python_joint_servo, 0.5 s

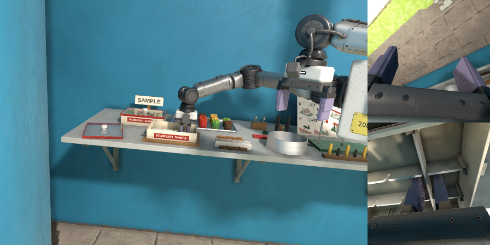R joints 84 100 -100 88 92 -73 121, 306 -706 29, 0 0 -100, -73 68 0, 19. L joints 108 4 -89 77 108 -96 74, 513 -71 286, 0 0 -100, 0 -100 0, 94. Torso joints 279. Base. Camera 1176 271 407, -64 -73 -24, -76 64 8
right.servo_j([1.460, 1.738, -1.753, 1.532, 1.599, -1.277, 2.109])
right.gripper.move(0.019)
left.servo_j([1.894, 0.076, -1.558, 1.352, 1.878, -1.674, 1.295])
left.gripper.move(0.094)
torso.move(0.279)
base.move(0.000, 0.000, 0.000)

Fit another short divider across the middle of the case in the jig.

right.servo_j([1.470, 1.749, -1.718, 1.542, 1.594, -1.322, 2.029])
right.gripper.move(0.030)
